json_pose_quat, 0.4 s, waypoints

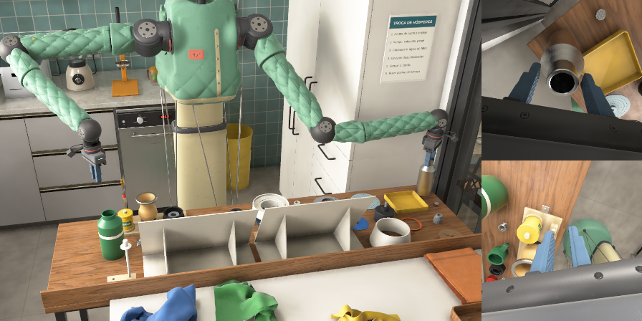R 451 -508 1032, 0 0 -100, -87 -50 0, 21. L 519 950 973, 0 0 -100, 65 -76 0, 58. Base. Camera 2303 -352 2081, -85 20 -48, 23 97 1
{"right": {"position": [0.451, -0.508, 1.032], "rotation": [0.000, -0.866, 0.499, 0.000], "gripper": 0.021}, "left": {"position": [0.519, 0.950, 0.973], "rotation": [0.001, -0.939, -0.344, 0.001], "gripper": 0.058}, "base": [0.000, 0.000, 0.000]}

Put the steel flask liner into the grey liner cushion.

{"right": {"position": [0.450, -0.507, 1.033], "rotation": [0.004, -0.865, 0.502, 0.003]}, "left": {"rotation": [0.002, -0.940, -0.343, 0.000], "gripper": 0.033}}
